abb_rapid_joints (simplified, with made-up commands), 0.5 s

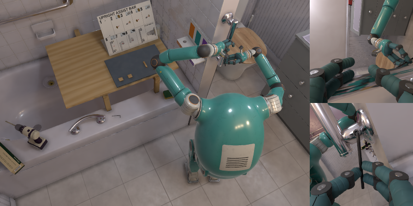R joints 66 48 -13 95 -46 78 -129, 474 -66 960, -30 95 -7, 89 25 -38, 0, tips 0 -8 145, 12 7 147, -12 8 146. L joints 118 63 -25 131 -93 72 -134, 396 -16 1185, 46 -80 -39, -19 34 -92, 22, tips 0 20 145, 12 -19 147, -12 -19 147. Torso joints 339. Base. Camera -680 500 2329, 52 -4 -85, -5 -100 2
T_ROB_R: MoveAbsJ [66.0,47.8,-12.7,95.4,-45.6,78.3,-129.2], v10, fine, tool0;
T_ROB_R: g_MoveTo 0.0;
T_ROB_R: Set_thumb [0.0,-7.9,145.0];
T_ROB_R: Set_index [11.5,7.1,146.7];
T_ROB_R: Set_middle [-11.5,8.0,145.9];
T_ROB_L: MoveAbsJ [118.1,63.4,-24.7,131.3,-93.2,72.3,-134.3], v10, fine, tool0;
T_ROB_L: g_MoveTo 21.8;
T_ROB_L: Set_thumb [0.0,20.0,145.4];
T_ROB_L: Set_index [11.5,-19.0,146.6];
T_ROB_L: Set_middle [-11.5,-18.9,146.9];
Set_torso [339.3];
Set_base [0.0,0.0,0.0];

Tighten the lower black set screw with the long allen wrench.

T_ROB_R: MoveAbsJ [66.2,49.1,-13.7,96.8,-44.6,77.1,-123.3], v20, fine, tool0;
T_ROB_R: Set_thumb [0.0,19.9,127.1];
T_ROB_R: Set_index [11.5,-17.2,133.4];
T_ROB_R: Set_middle [-11.5,-14.9,133.9];
T_ROB_L: MoveAbsJ [118.0,63.4,-24.6,131.2,-93.1,72.3,-134.4], v10, fine, tool0;
T_ROB_L: g_MoveTo 22.3;
T_ROB_L: Set_index [11.5,-19.2,146.6];
T_ROB_L: Set_middle [-11.5,-18.7,146.9];
